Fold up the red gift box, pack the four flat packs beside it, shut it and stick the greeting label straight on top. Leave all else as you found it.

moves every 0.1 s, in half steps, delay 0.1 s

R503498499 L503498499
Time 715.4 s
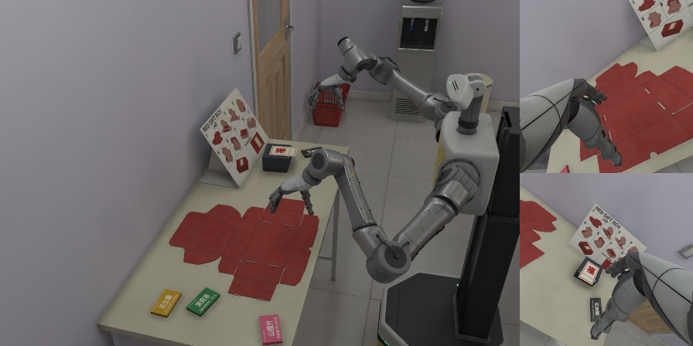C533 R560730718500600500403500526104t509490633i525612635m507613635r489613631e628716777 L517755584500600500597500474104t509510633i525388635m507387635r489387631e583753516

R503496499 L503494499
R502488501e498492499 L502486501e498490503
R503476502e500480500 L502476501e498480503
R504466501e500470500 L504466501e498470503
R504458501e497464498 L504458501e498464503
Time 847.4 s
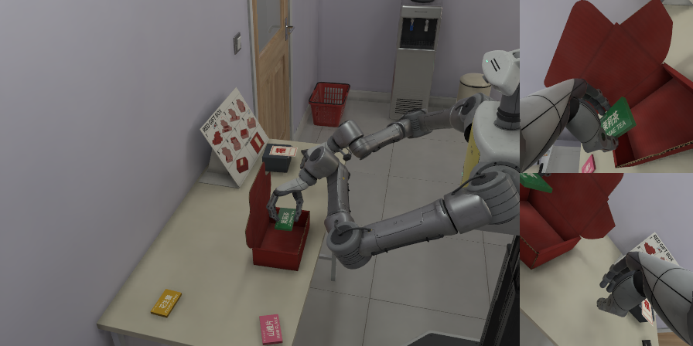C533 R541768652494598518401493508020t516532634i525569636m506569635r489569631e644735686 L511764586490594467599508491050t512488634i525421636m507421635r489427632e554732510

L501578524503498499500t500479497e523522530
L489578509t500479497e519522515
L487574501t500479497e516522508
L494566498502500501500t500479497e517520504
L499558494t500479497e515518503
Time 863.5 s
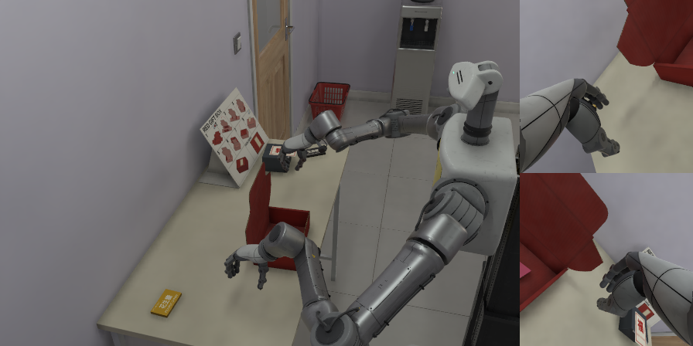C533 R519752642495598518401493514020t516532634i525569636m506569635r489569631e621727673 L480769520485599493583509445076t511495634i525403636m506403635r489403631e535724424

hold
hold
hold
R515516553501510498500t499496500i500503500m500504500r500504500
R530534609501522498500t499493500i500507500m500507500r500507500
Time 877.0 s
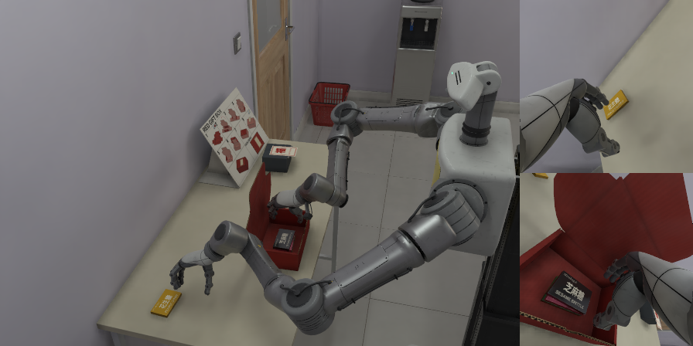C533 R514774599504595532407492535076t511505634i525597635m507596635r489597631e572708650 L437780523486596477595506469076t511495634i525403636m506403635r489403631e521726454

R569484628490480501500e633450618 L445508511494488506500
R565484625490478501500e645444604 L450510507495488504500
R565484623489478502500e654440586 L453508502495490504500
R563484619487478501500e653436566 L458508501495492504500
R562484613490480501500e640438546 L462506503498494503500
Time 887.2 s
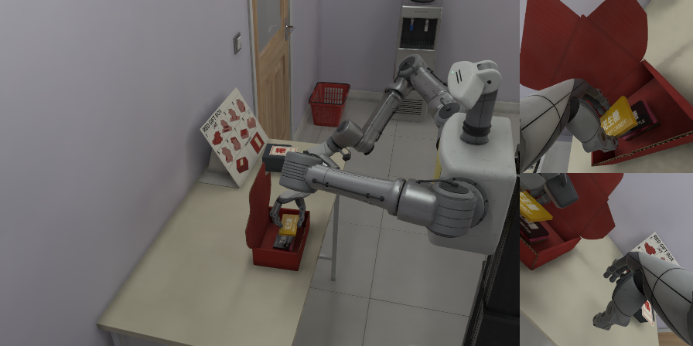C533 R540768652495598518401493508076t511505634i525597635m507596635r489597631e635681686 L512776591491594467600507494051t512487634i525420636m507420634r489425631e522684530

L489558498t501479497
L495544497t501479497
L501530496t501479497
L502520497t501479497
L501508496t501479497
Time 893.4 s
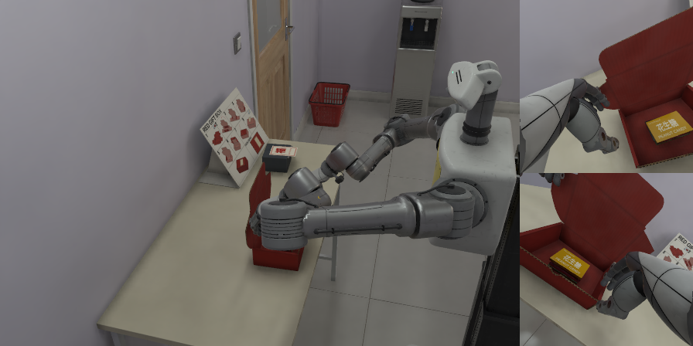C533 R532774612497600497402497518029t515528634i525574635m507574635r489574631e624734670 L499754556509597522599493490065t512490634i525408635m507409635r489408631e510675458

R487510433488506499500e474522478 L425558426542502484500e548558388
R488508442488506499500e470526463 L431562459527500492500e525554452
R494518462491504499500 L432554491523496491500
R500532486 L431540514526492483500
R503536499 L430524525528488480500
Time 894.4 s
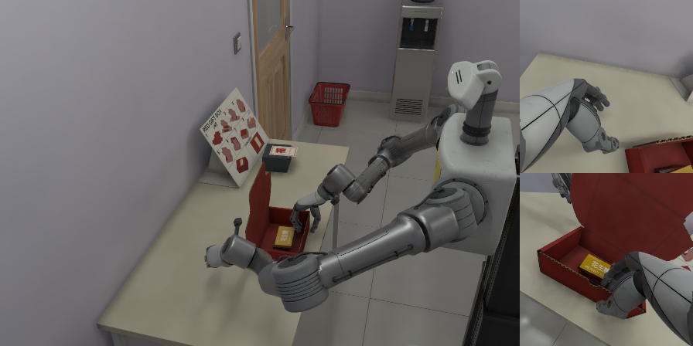C533 R529787594497599487403500523029t515528634i525574635m507574635r489574631e619748658 L464771551529567568595472487065t512490634i525408635m507409635r489408631e515695443

hold
hold
hold
hold
L501500503
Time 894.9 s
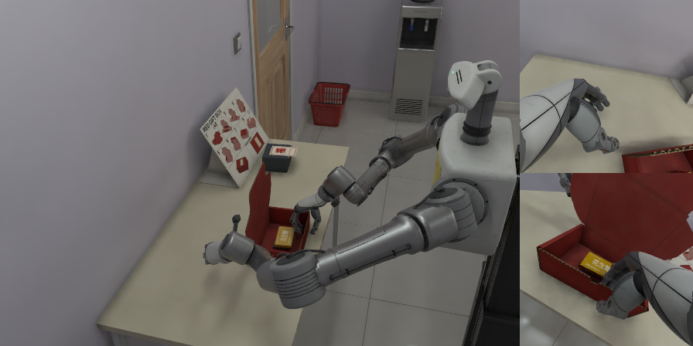C533 R529788595497599487403500523029t515528634i525574635m507574635r489574631e619748657 L463771554529567568595472487065t512490634i525408635m507409635r489408631e515696445

R502498501 L501500506
R502498501
hold
hold
hold
Le504522498
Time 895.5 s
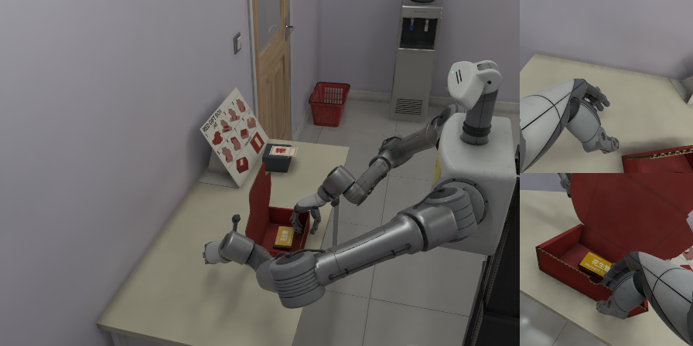C533 R529788595497599487403500523029t515528634i525574635m507574635r489574631e619748658 L463772554528567568595472487065t512490634i525408635m507409635r489408631e514696446

Le511546491
Le517560489
Le522570493
Le524574497
Le525576502
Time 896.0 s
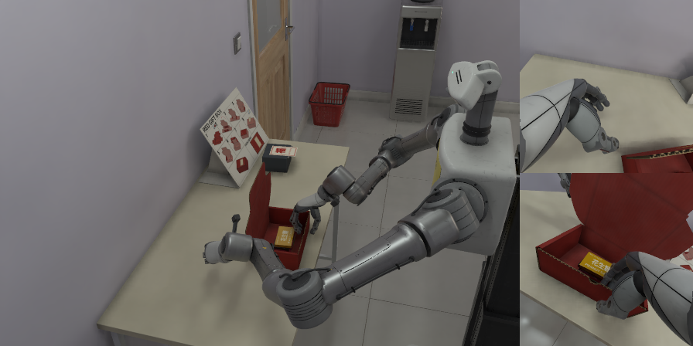C533 R529788595497599487403500523029t515528634i525574635m507574635r489574631e619748658 L463771554529567568595472487065t512490634i525408635m507409635r489408631e518708442

R502500501 L503500502e528582509
Le531584516
Le535586523
Le538586533
L502498501e539584543
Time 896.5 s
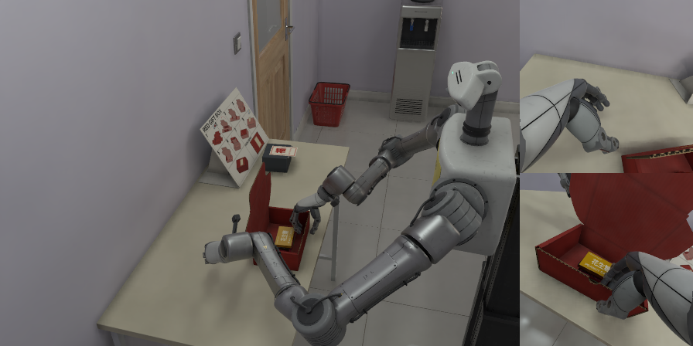C533 R529788595497599487403500523029t515528634i525574635m507574635r489574631e619748658 L463772554529567568595472487065t512490634i525408635m507409635r489408631e526729444

Le540582551
Le540576558
Le528548545
L503498502
hold
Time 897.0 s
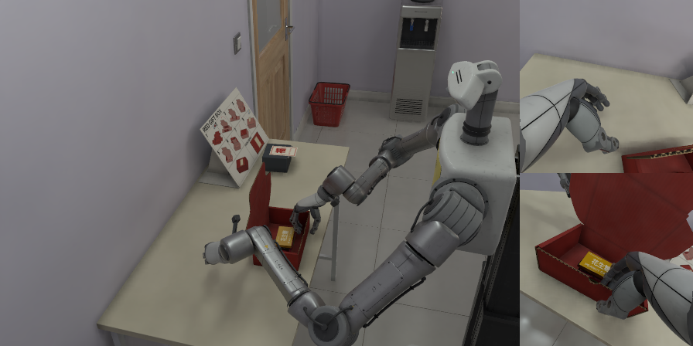C533 R529788595497599487403500523029t515528634i525574635m507574635r489574631e619748658 L463772554529567569595472488065t512490634i525408635m507409635r489408631e537749455

L503498499
hold
Rt500503500i500498500m500497500r500497500
Rt501505500i500495500m500495500r500495500
Rt501505500m500495500r500495500
Rt501504500i500495500m500495500r500495500
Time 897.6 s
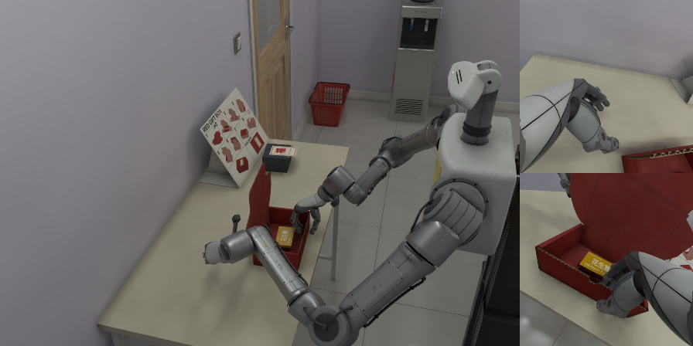C533 R529788595497599487403500523025t515530634i525571635m507571636r489572631e619748658 L463772554528567568595472488065t512490634i525408635m507409635r489408631e537749456

Rt501504500i500495500m500495500r500495500
Ri500495500m500495500r500495500
Rt501504500i500495500m500494500r500495500
Rt501504500i500495500m500494500r500495500
Ri500495500m500494500r500495500
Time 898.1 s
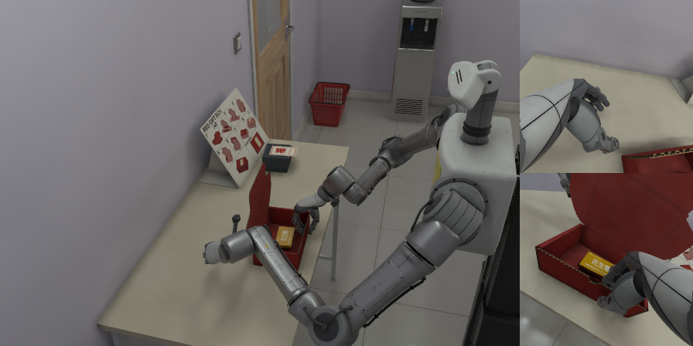C533 R529788595497599487403500523010t516536634i525564636m507563636r489564631e619748658 L463772554528567568595472488065t512490634i525408635m507409635r489408631e537749456

Rt501504501i500495500m500494500r500495500
Rt501504500i500494499m500499499r500495500
Rt501505500i500496500m500500499
R503500499t500504499m500497499r500496500 L504496505
R501508498t502517494i498491496m499493498r500497498 L514492522501500503500
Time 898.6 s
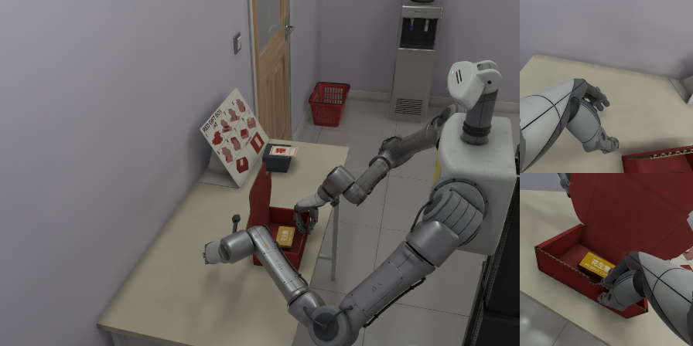C533 R529788595497599487403500523001t517541635i525557636m507558635r489557632e619748658 L463772554528567568595472488065t512490634i525408635m507409635r489408631e537749456

R501516498499502502500t503529487i496484492m499489496r500494497 L525492531
Rt504535482i496482491m499489495r500494497 L543494519
R503512499t504535482m500490495r500496498 L552496501
Rt504534483 L557498494
Rt504534483 L559498501t500501500
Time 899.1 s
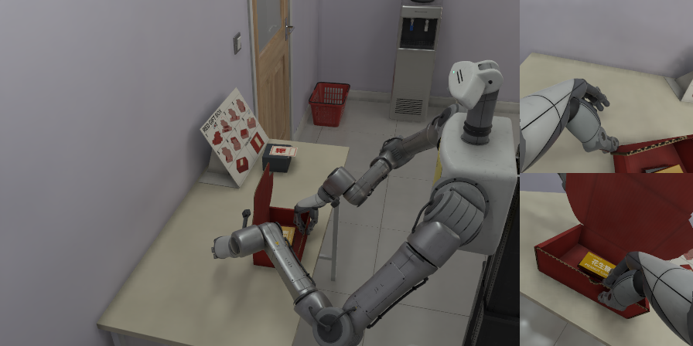C533 R528789595496599486403499523000t517542634i523555635m506556635r489556631e620749657 L471770558527568569596474488064t512489634i525408635m507409635r489408631e540752456

Rt504534483 L558498514
Rt504534483 L553500526t499505500
Rt504534483i498484492r500497499 L544500539500500500500t499506500
Rt504534483 L533500551499494502500t499507500
Rt503534483 L516498556499482504500t499507500
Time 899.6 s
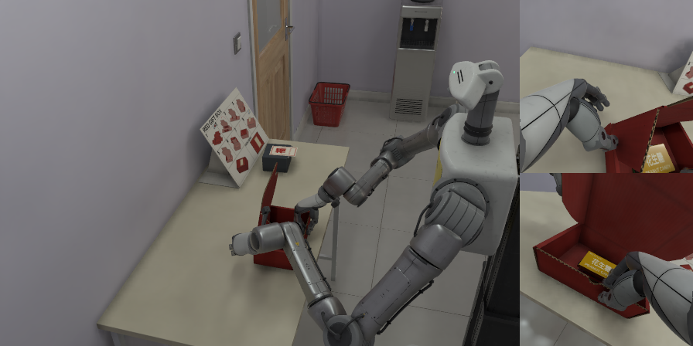C533 R529789595496599486403499523000t517542634i522555635m508555635r489556631e620749657 L484770562527568569596474488062t512487634i525408635m507409635r489408631e546758456

Rt503533483i501482491r500496498 L499494555499470509500
Rt503533483 L483494551498466511500
Rt503533483m498489494 L470496545497468508500
Rt503533483i499483491 L458498534497470508500t500499500
Rt503533484i499483492 L454498522497476508500t500497500e488494550
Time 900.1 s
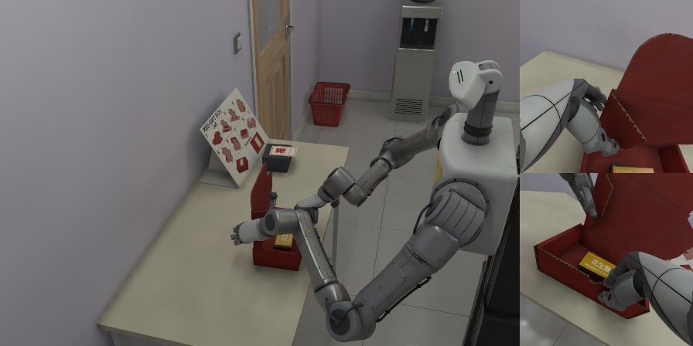C533 R528789595496599486403499523000t517543634i522556635m507556635r489556631e620749657 L482769576506570571597480511070t511494634i525408635m507409635r489408631e550764474

Rt502533484r500497499 L457500514499486504500t501496500e482488531
Rt502533484 L464500510t501495500
Rt502533484i502481491 L479500503t501494500
Rt502533484 L501498498499500502500t501492500
Rt501532484 L533498491500508500500t502491500
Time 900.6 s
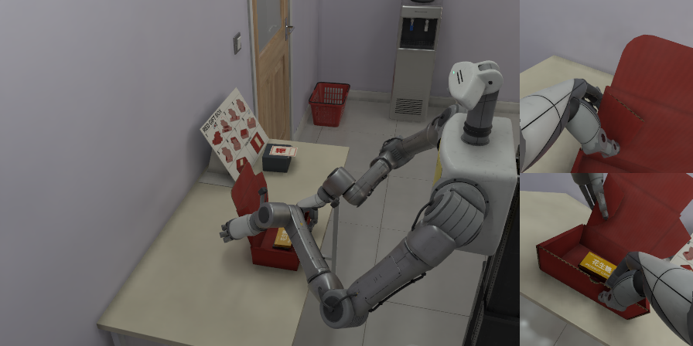C533 R528789595496599486403499523000t517543634i520556635m505556635r489556631e620749657 L472770580497570571596483522072t511496633i525408635m507409635r489408631e547762481

Rt501532484i499483492 L555500482502516497500t502490500
Rt501532484 L558502471503524492500
Rt501532484 L549502463503528492500
Rt500532484i500481491r500496498 L532502452503530492500e489484423
Rt500532484 L518500440501530491500t500500501e482474416
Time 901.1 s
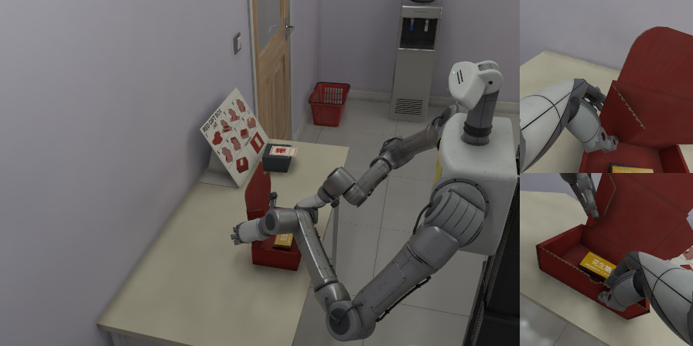C533 R528789595496599486403499523000t517543634i520556635m505556635r489556631e620749657 L484770574510569571598479507061t513486633i525408635m507409635r489408631e550764471

Rt500532484i499483492 L505500431501526491500t499503500
Rt500532484i497486493r500497499 L497498436502520494500t499504500
Rt500533484i494488495 L498498460
Rt500533484i492490496 L500498486
Rt500533484i494487494
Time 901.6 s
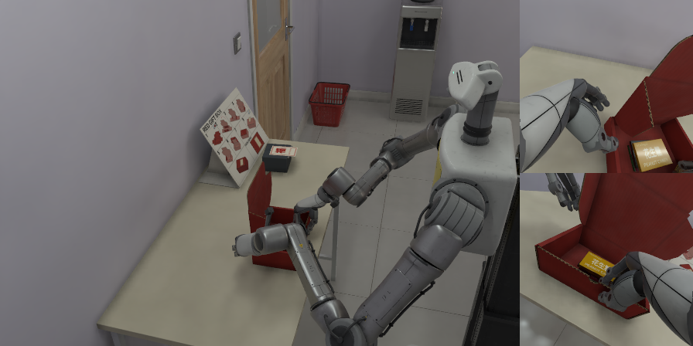C533 R528789595496599486403499524000t517543634i528556635m505556635r489556631e620749657 L486770560527568569596474488064t512489634i525408635m507409635r489408631e548758453

Rt500532484i496484492r500496498
Rt500532484i496483492
Rt499521491i498489495m500492496r500497499 L507498497499502502500t500497500i500503500m500502500r500502500
R503506499t500505498i500498499m500498499r500499500 L519496489497504508500t501494500i500507500m500506500r500506500
R503502499t500499500i504501501m500501500r500501500 L531494482496506514500t501491500i500509500m500509500r500509500
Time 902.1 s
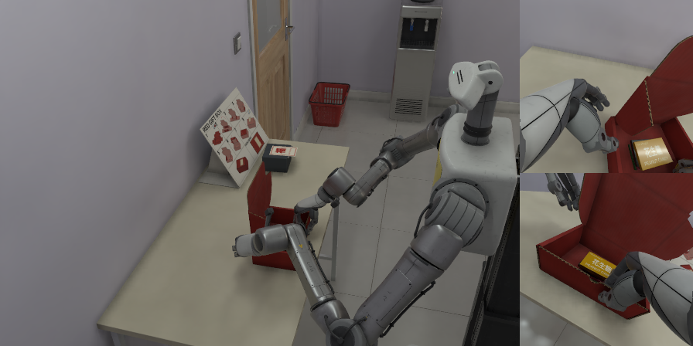C533 R528789595496599486403499523000t517543634i521556635m505556635r489556631e620749657 L486770559527568568596474487064t512489634i525409635m507409635r489408631e548758453

R504498498 L537494481494506516500t502489500i500510500m500510500r500510500
R504492498i501501500m500501500r500501500 L538494482494506516500t502490500i500511500m500511500r500511500
R504478498t500500499m500501500r500501500e488486507 L538494482494508516500t500501500i500501500m500500501r500505500
R501460498t500497499i500504499m500503499r500504500 L538494479493508514500t500492498i499505499m500502499r500505500
R500444500t499492500i500509499m500509499r500509500 L537494481493508514500t500501500i500502500m500502500r500502500
